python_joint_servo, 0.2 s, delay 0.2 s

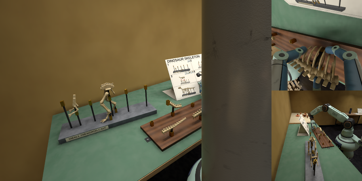R joints 55 56 62 14 88 58, 316 -414 51, -16 49 -86, -50 -79 -35, 57, tips 0 -37 147, 30 16 146, -33 19 146. Torso joints 284. Base. Camera -91 310 408, 82 -43 -39, -50 -86 -9
arm.servo_j([0.959, 0.977, 1.080, 0.240, 1.542, 1.006])
arm.gripper.move(0.057)
arm.move_thumb(0.000, -0.037, 0.147)
arm.move_index(0.030, 0.016, 0.146)
arm.move_middle(-0.033, 0.019, 0.146)
torso.move(0.284)
base.move(0.000, 0.000, 0.000)

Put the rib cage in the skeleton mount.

arm.servo_j([0.963, 0.956, 1.083, 0.238, 1.557, 1.007])
arm.gripper.move(0.042)
arm.move_thumb(0.000, -0.026, 0.144)
arm.move_index(0.020, 0.015, 0.144)
arm.move_middle(-0.020, 0.009, 0.142)
